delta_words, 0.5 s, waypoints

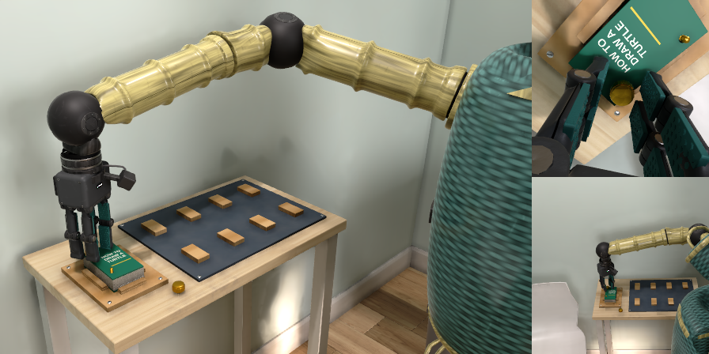R -293 495 813, 0 100 0, -25 0 -97, 32. Camera 551, 1 40 92, 100 -3 0

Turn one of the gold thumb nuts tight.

R down 1 ccw 25 close 23
